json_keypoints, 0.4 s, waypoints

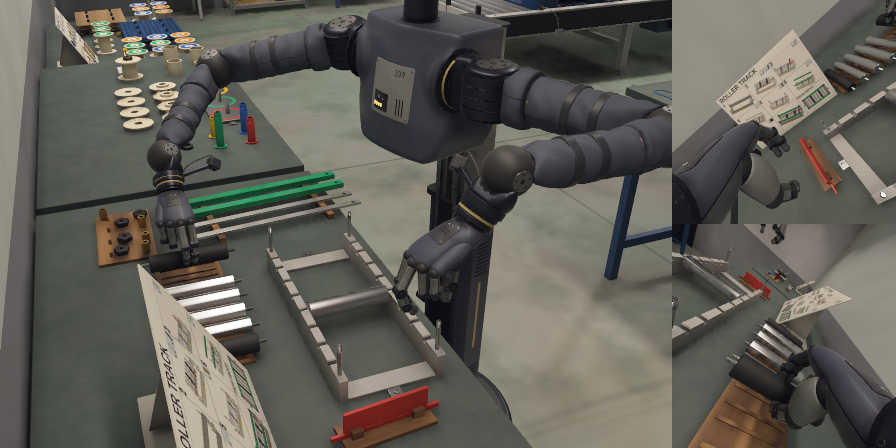R 565 -112 80, 7 23 -97, 29 93 24, 32, tips 15 22 124, 23 68 125, 7 69 125, -10 40 61, -21 40 55. L 422 459 235, 0 0 -100, -97 25 0, 43, tips 15 -18 124, 23 -76 125, 6 -75 125, -10 -40 66, -21 -39 60. Base. Camera 1006 1072 830, -49 -72 -49, -82 57 -2
{"right": {"points": [556.3, -140.0, 196.6, 557.5, -136.5, 73.9, 572.3, -88.5, 86.3], "thumb": [15.2, 21.8, 124.3], "index": [23.4, 68.4, 125.2], "middle": [6.7, 68.9, 124.8], "ring": [-9.9, 40.0, 61.1], "little": [-21.2, 39.6, 55.1]}, "left": {"points": [422.2, 459.0, 355.2, 391.4, 467.4, 235.3, 452.2, 451.4, 235.1], "thumb": [15.2, -17.7, 123.9], "index": [23.3, -75.7, 125.1], "middle": [5.9, -75.4, 124.8], "ring": [-9.9, -40.1, 66.2], "little": [-21.4, -39.4, 59.6]}, "base": [0.0, 0.0, 0.000]}

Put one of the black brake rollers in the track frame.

{"right": {"points": [522.0, -67.0, 266.6, 525.2, -56.8, 145.6, 535.9, -22.3, 154.6], "thumb": [16.0, 31.9, 122.3], "index": [23.3, 63.3, 124.2], "middle": [6.5, 63.9, 123.2], "ring": [-9.8, 40.9, 57.4], "little": [-21.2, 40.6, 52.5]}, "left": {"points": [421.9, 459.6, 355.1, 391.1, 467.2, 235.1, 452.4, 451.3, 235.0], "thumb": [15.3, -17.4, 123.9], "index": [23.2, -75.9, 125.1], "middle": [5.8, -75.6, 124.9], "ring": [-9.9, -40.1, 66.3], "little": [-20.7, -38.6, 59.3]}, "base": [0.1, 0.0, 0.000]}
